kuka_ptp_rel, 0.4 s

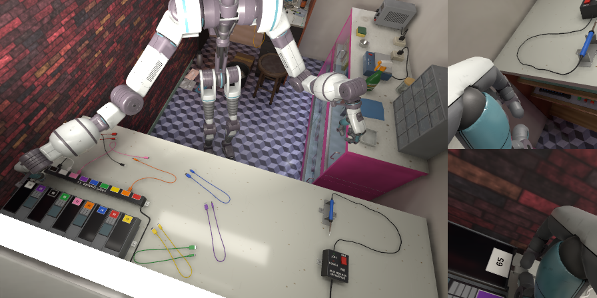R joints 48 39 41 39 -42 -76 79, 472 -1027 59, 6 -13 -99, -61 -79 7, 0, tips 22 45 133, 27 72 136, 9 56 78. L joints 24 31 10 113 20 -97 18, 621 482 203, 0 1 -100, -94 -34 -1, 2, tips 24 -42 133, 27 -75 135, 9 -54 93. Torso joints 568. Base. Camera 1068 -282 1102, -48 15 -86, 22 97 5

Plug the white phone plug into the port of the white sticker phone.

R: PTP_REL {A1 0.51, A2 0.20, A3 -0.97, A4 -1.19, A5 -0.69, A6 0.92, A7 0.77}
R: GRIP(0.6)
R: SET_thumb({thumb_x 0.0, thumb_y 1.0, thumb_z -0.5})
R: SET_index({index_x 0.0, index_y -1.0, index_z -0.5})
L: PTP_REL {A1 0.07, A2 -0.02, A3 -0.11, A4 -0.12, A5 -0.07, A6 0.02, A7 0.01}
L: GRIP(2.6)
